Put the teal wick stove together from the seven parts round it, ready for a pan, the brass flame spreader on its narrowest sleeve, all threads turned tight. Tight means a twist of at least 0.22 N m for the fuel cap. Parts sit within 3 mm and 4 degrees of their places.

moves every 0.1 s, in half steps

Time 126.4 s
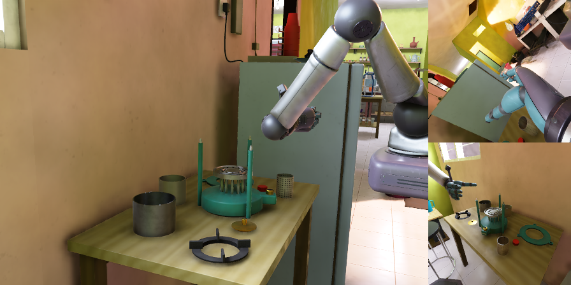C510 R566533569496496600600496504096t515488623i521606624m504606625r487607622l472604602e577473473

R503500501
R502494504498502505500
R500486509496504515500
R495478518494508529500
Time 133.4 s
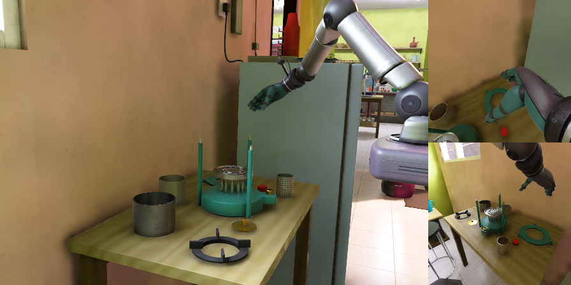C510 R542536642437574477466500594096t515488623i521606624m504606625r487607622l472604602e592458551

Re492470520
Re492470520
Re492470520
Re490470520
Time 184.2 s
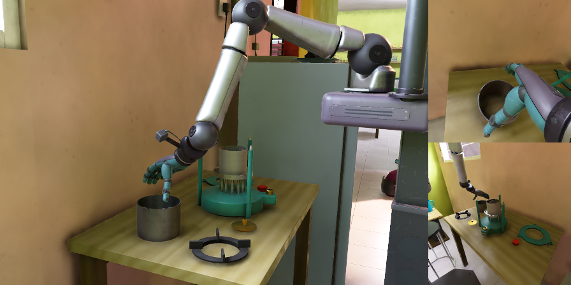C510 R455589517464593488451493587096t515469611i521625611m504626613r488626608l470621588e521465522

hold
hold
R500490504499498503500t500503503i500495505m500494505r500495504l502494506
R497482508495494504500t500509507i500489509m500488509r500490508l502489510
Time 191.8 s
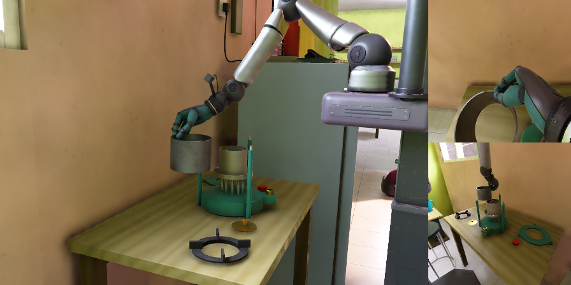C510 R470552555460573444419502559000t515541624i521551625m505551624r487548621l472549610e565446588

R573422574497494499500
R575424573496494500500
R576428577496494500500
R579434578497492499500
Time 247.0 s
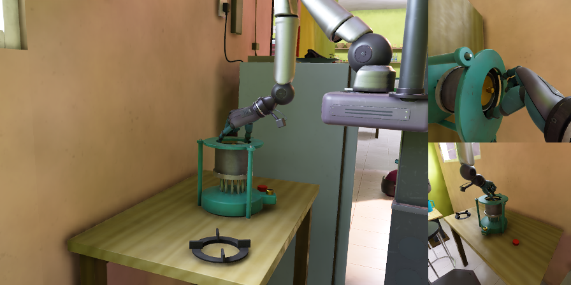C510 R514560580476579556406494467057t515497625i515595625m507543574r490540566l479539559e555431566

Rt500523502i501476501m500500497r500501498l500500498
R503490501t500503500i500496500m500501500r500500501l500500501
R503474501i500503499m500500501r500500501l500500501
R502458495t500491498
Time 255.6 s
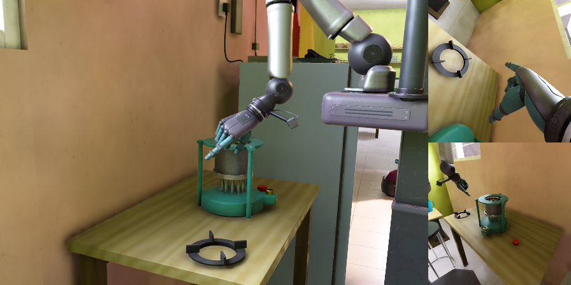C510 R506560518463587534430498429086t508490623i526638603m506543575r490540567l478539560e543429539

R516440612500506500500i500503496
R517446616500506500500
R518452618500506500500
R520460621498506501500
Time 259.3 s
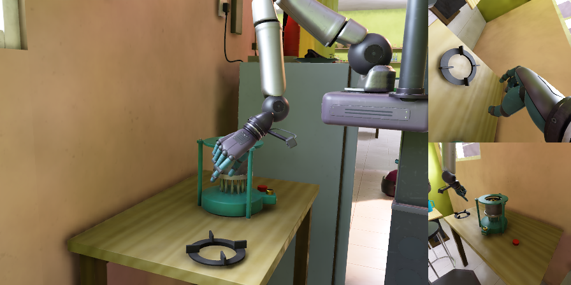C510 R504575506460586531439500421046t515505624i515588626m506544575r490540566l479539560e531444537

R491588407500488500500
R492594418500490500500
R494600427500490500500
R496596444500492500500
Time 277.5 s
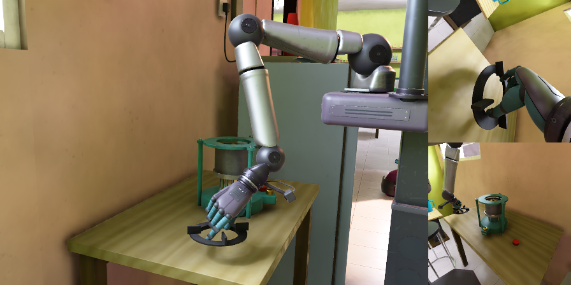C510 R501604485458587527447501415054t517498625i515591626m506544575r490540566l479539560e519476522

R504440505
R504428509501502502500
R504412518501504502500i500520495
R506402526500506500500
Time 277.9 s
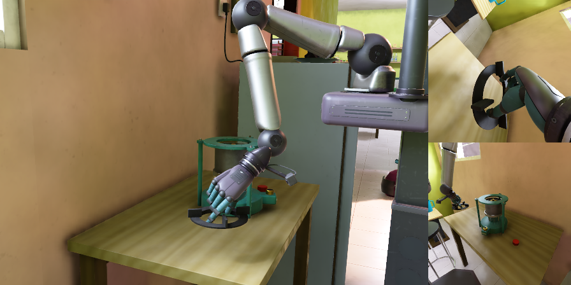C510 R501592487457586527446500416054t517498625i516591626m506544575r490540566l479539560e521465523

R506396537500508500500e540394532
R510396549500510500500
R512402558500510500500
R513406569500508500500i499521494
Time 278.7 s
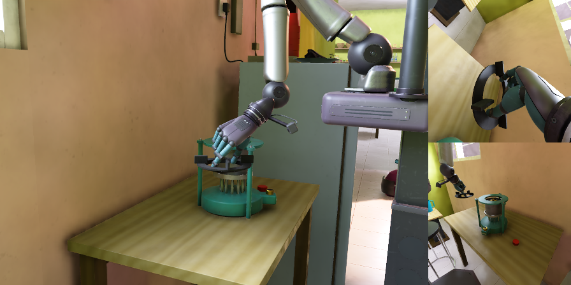C510 R504563510461586531438500422055t517498625i516591626m506544575r490540566l479539560e540433538

R518446602501510502500
R518450604501508502500i499522494
R517458607500508500500i498522494
R518464609500508500500e579466569
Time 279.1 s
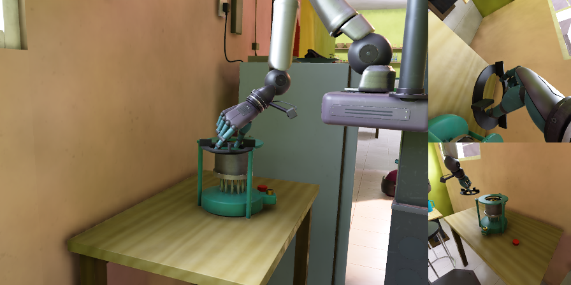C510 R507555527462586533434500425054t517498625i516591627m506544575r490540566l479539560e552424549

R519470610500510500500e578474567
R520474612500510500500i499522493
R520478612500510500500i499523493
R518482613500510500500i499524492
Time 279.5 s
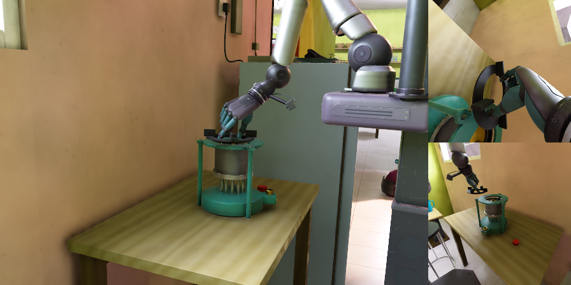C510 R510551546464586535430500428054t517498625i515591626m506544575r490540566l479539560e565420560

R518486613500510500500
R520490612500508500500
R519496606500508500500
R519500595500506500500i500524493
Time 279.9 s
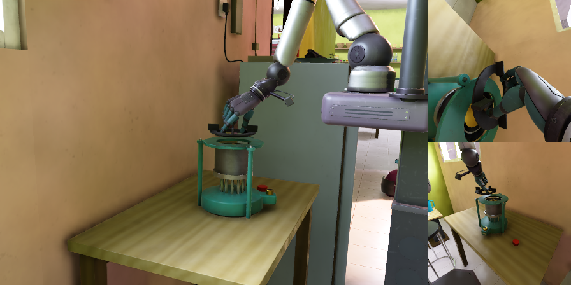C510 R513550565466587537427500432054t517498625i515591626m506544575r490540566l479539560e577420570

R514502580501506502500
R511504566
R509506547
R506506531500502500500
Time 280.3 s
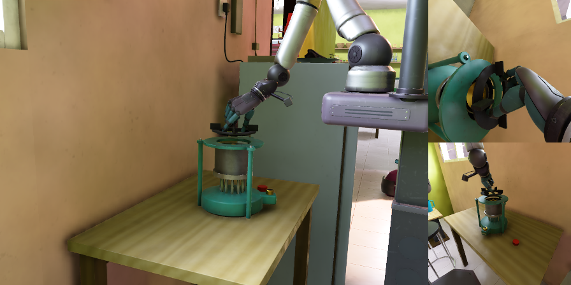C510 R514551576466586537425499433054t517498625i516591626m506544575r490540566l479539560e582423576

R505506515i499523493
R504502509
hold
Ri499523494
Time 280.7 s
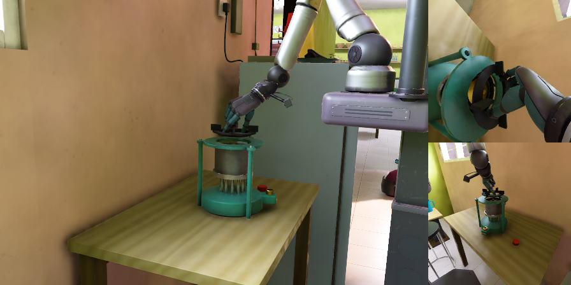C510 R515552578466586537425499434054t517498625i516591626m506544575r490540566l479539560e583424577

Ri499522494
hold
hold
hold
Ri498521494
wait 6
Ri499520495
hold
hold
Ri500520495
hold
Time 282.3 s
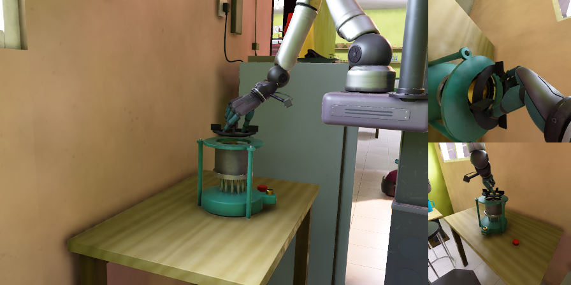C510 R515552578466586537425499434054t517498625i516591626m506544575r490540566l479539560e582424577

hold
hold
Ri499521494
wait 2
Ri499522494
Ri499522493
hold
Ri499523493
hold
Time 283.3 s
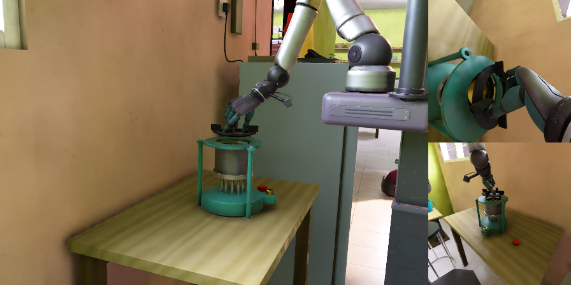C510 R515552578466586537425499434054t517498625i516591626m506544575r490540566l479539560e582424577

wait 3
Ri499523493
Ri499524492
R502502499
R501512497502500499500i498525492
R499520498504500498500
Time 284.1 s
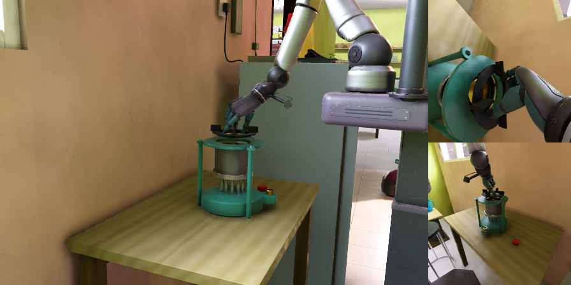C510 R515553578466586538425500434054t517499625i515592626m506544575r490540566l479539560e582424577

R499526498
R502524499
R502522499i499523492
R502518499
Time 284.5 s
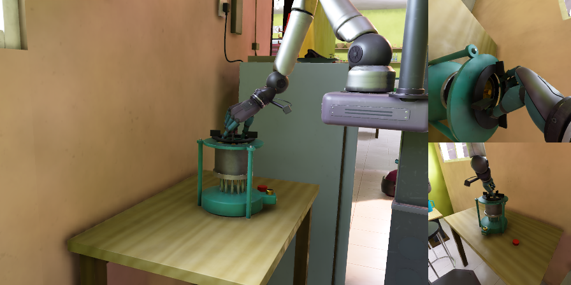C510 R514558578467586539425501434054t517499625i515592626m506544575r490540566l479539560e578427579

R502516499
R502512499i500523494
R504508498i500522495
R502504499
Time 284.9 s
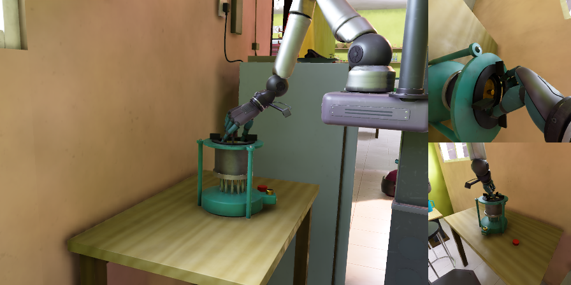C510 R514560578467586539425501434054t517499625i515593627m506544575r490540566l479539560e576429581

hold
Ri500522492
R502500499i500523492
Ri500524491
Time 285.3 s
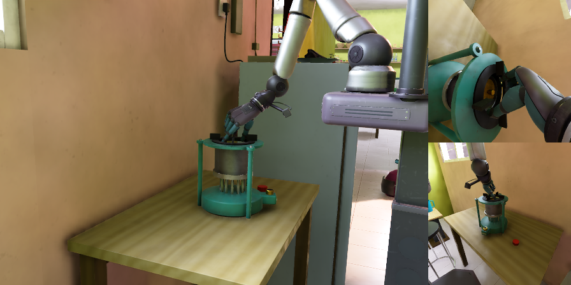C510 R514560578467586539425501434054t516499625i515593627m506544575r490540566l479539560e576429581

Ri501526490
Ri501528489
Ri502530488
Ri502532486
Ri502534485
Ri502535484
Ri502536482
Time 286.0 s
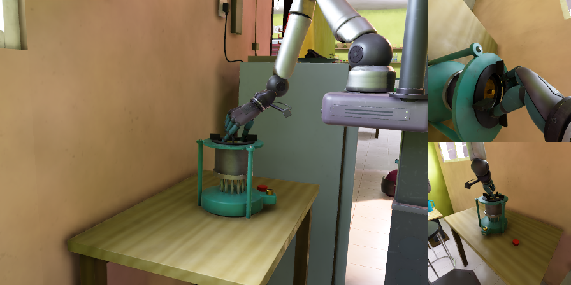C510 R515560578467586539425501434053t516501625i516595627m506544575r490540566l479539560e576429581

Ri501537481
Ri501538480
Ri501538479
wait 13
Ri500537479
hold
hold
hold
hold
hold
hold
hold
hold
hold
R497498499t501496498i499509496
R497496499t500502499i499495499
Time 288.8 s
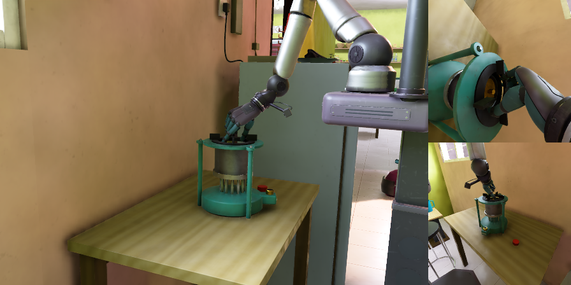C510 R515560578467586539425501434052t515503625i515597626m506544575r490540566l479539560e576429581

Rt500498499i500493499
R499496498t500501500
Rt500499500i500503499
Rt501521499i501485500m500500498r500500498l500500498
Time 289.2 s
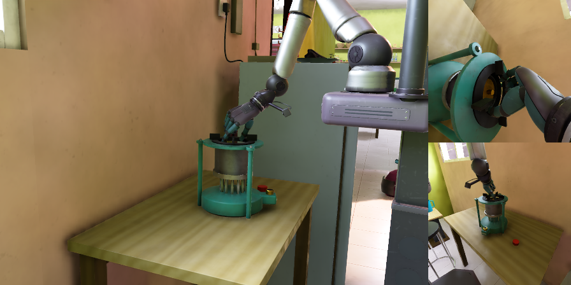C510 R514560578467586539425501434049t515503625i515591625m506544575r490540566l479539560e576429580

Rt500503500i500496500m500500499r500500499l500500499
Rt500514499i500484499m500500499r500500499
R502490499t499499500i499499500m500500501r500500501l500500501
R502476499t500498500i500501500
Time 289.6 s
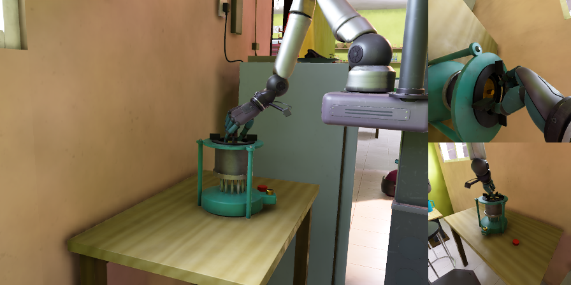C510 R515559578467586539425501434030t515516624i515578625m506544573r490540565l478539559e577429580

R502456499t500495500
R504442498i500502500
R507424501
R516408506
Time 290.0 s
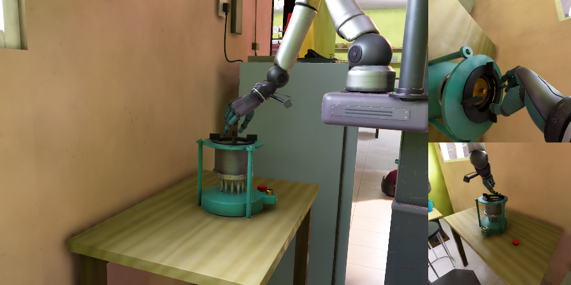C510 R515551578467586539425501434037t515511624i515582626m506544574r490540566l478539560e582422575

R529406515498498501500
R547418524
R567446535497496499500
R583474545497496499500
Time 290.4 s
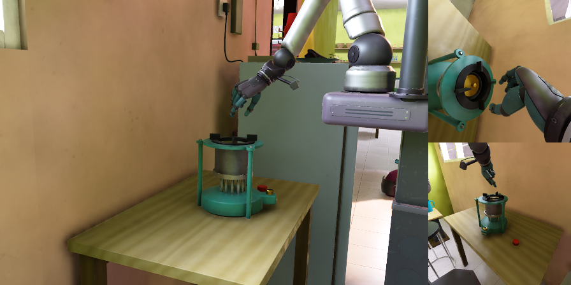C510 R521537581466586538426500433037t515511624i515582626m506544574r490540566l478539560e594413565

R594506553497496499500e539500508
R600534561497496499500e535518541
R599558564497496499500e533538569
R593574565497494499500e528552582
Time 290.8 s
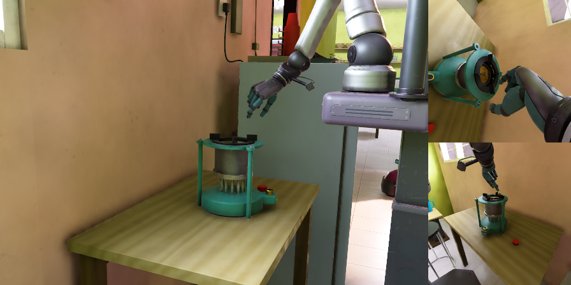C510 R537540591466587536427500431037t515511624i515582626m506544574r490540566l478539560e601414569

R584586564497494499500e525564590
R574594562497494499500e522576594
R565600562497496499500e520584594
R555606560497496499500e519594591
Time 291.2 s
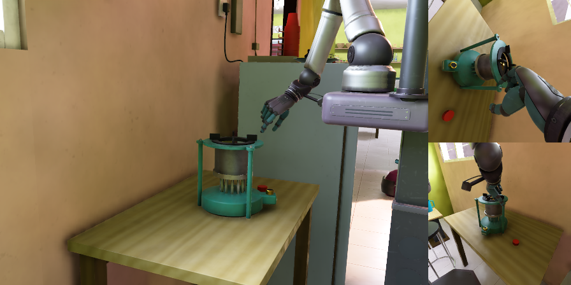C510 R550556602464587533430498429037t515511624i515582626m506544574r490540566l478539560e605426585

R546610560497496499500e512600585
R535614559499496498500e506608579
R526618559499496498500e499612572
R514620558499496498500e493618565
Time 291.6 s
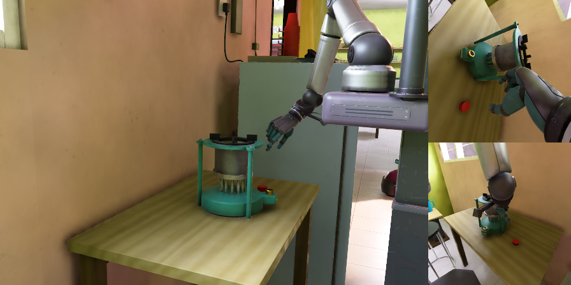C510 R556575612464588531432498427037t515511624i515582626m506544574r490540566l478539560e606444599

R502620555497494499500e485624558
R490618553
R480610547499496498500
R475598541
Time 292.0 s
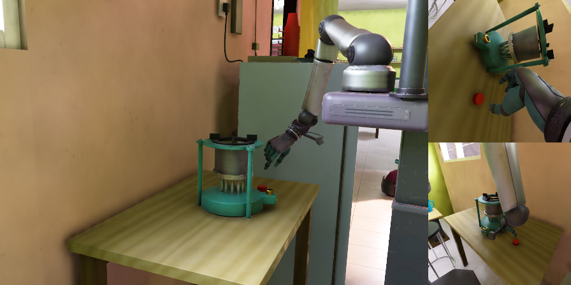C510 R556595622464589528434497425037t515511624i515582626m506544574r490540566l478539560e603465608

R474576530500498500500
R481554520
R485532511
R492518506
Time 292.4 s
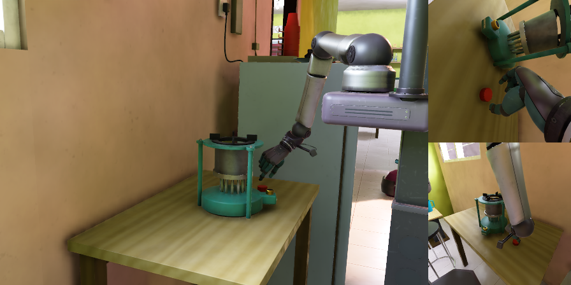C510 R552606626464589527435496424037t515511624i515582626m506544574r490540566l478539560e599477610

hold
hold
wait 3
R498498496
hold
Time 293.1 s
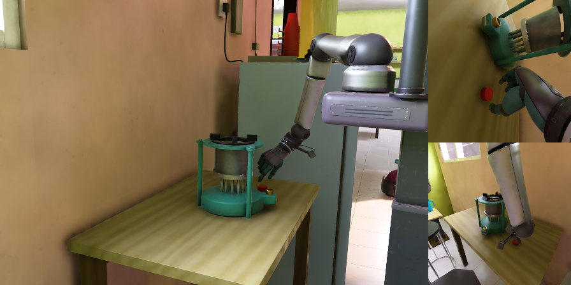C510 R551607627464589528434497425037t515511624i515582626m506544574r490540566l478539560e598478610

hold
hold
R497514499
R494530501
R492542502e497544504
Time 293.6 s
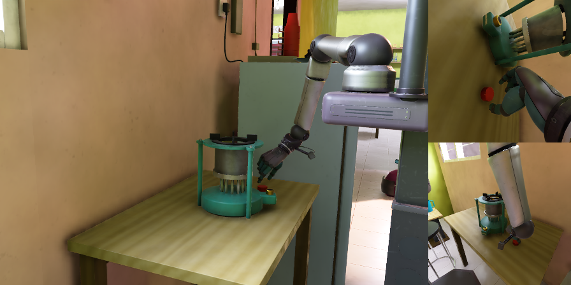C510 R551609627464589528434497425037t515511624i515582626m506544574r490540566l478539560e598480610

R491544504
R493536503
R496526502
R498516501
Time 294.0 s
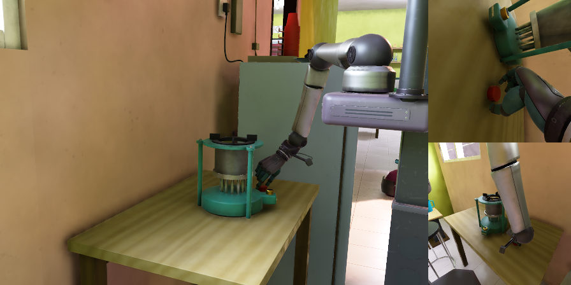C510 R549616628464589528434496425037t515511624i515582626m506544574r490540566l478539560e597487611

R500508500
R500504500
hold
hold
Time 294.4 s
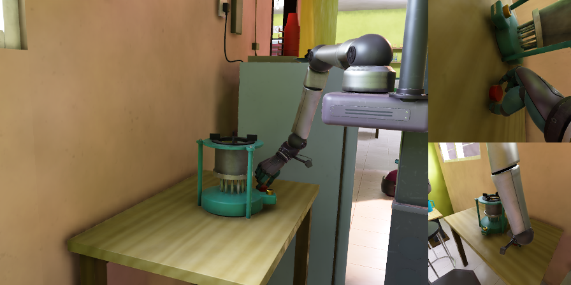C510 R549617628464589528434497425037t515511624i515582626m506544574r490540566l478539560e597488611

hold
Rt500506500i500496500
hold
Ri500495500
Rt500504500i500495500
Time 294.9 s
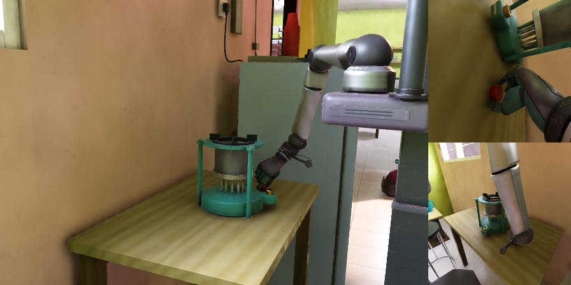C510 R549617628464589528434497425030t515516624i515578626m506544574r490540566l478539560e597488611

Rt500504500i500494500
Ri500494500
Rt500504500i500494500
Rt500504500i500494500
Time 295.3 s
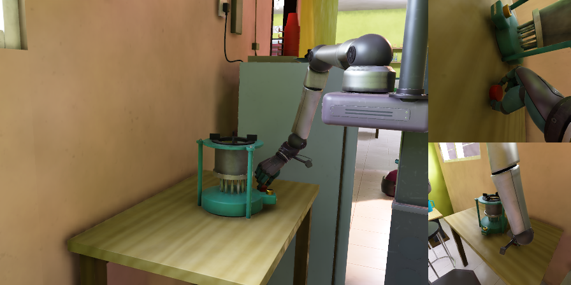C510 R549617628464589528434497425023t515520624i515572626m506544574r490540566l478539560e597488611

Rt499500500i500498500
Rt500505499i500494498m500500499r500500499l501500499
Rt501510498i501489497m500500497r500500497l501500497
Rt502514498i502487497
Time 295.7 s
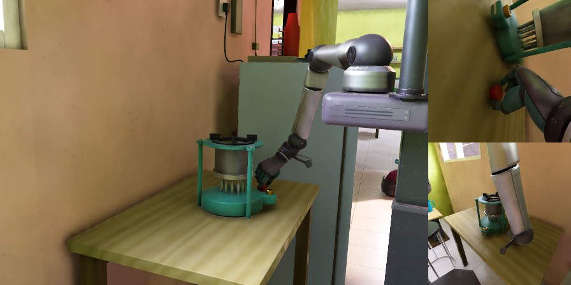C510 R549617628464589528434497425022t515520624i515570625m506544573r490540565l479539558e597488611

R501496497t501513497m500500497r500500497l501500497
R501480497t501514497i502487497m500500497r500500497l501500498
R500462496500498500500m500500497r500500497l500500498
R501442488500496500500m500500497r500500497l500500498
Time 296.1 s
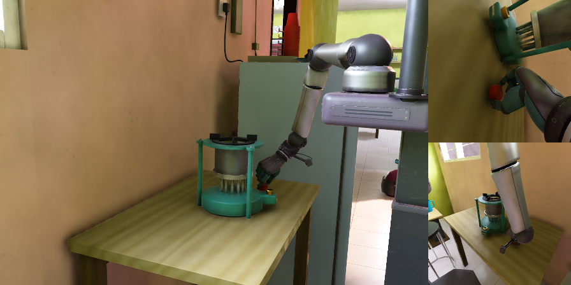C510 R549615628464589528434497425021t515521624i516570625m506544569r490540561l479539555e597486611

R500432476500492500500e502434495
R500428449500482500500m500500497r500501497l500501498
R502432424500470500500
R500442398500462500500m500500497l500501498
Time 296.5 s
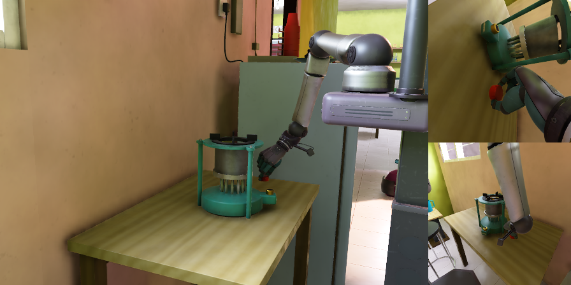C510 R549604621461589524441497419021t515521624i516570625m506544566r491541558l479540553e596474609

R501454385500456500500m500501497r499501499
R500466374500456500500e471456485
R502474373500454500500e473462486
R502482373500456500500i501487497r500501499l500501499e470474488
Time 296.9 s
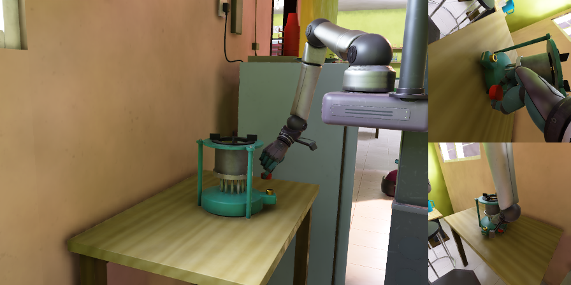C510 R549597601456589515464497407021t515521624i516570625m506545563r490541557l478541552e592465607

R501490376499456498500e464484489
R501496389499462498500e462492489
R499502405497470499500
R501506431498480501500
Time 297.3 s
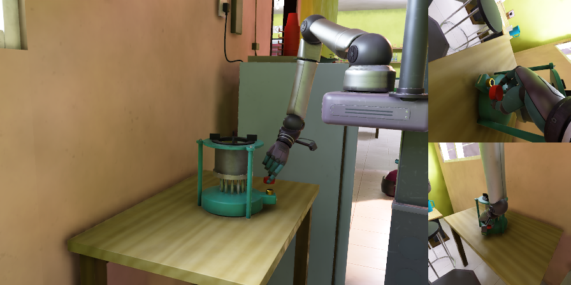C510 R548596582455589504486497401021t515521624i515570625m506545563r490542556l478542551e586463605

R500508453498486501500
R501508475
R500504487
R501502493
